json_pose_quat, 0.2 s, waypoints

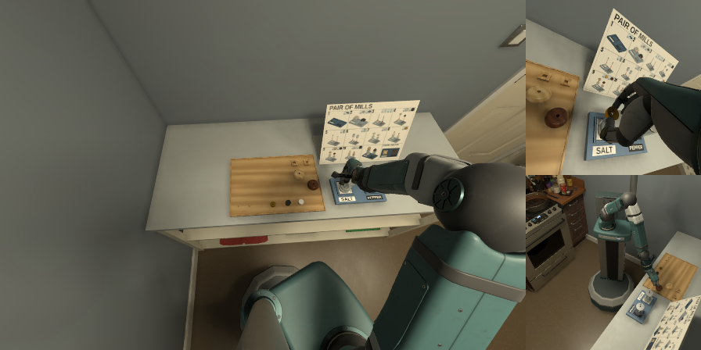R 435 409 167, -7 9 -99, 80 60 0, 11, tips 17 27 106, 18 64 108, 6 44 68. Base. Head 62 62. Camera -30 230 885, 22 42 -88, 88 -47 0
{"arm": {"position": [0.435, 0.409, 0.167], "rotation": [0.049, -0.444, -0.894, -0.023], "gripper": 0.011, "thumb": [0.017, 0.027, 0.106], "index": [0.018, 0.064, 0.108], "middle": [0.006, 0.044, 0.068]}, "base": [0.000, 0.000, 0.000], "head": [1.083, 1.081]}

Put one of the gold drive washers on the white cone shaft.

{"arm": {"position": [0.477, 0.396, 0.185], "rotation": [0.048, -0.472, -0.880, -0.025], "gripper": 0.008, "thumb": [0.017, 0.028, 0.106], "index": [0.019, 0.061, 0.107]}}
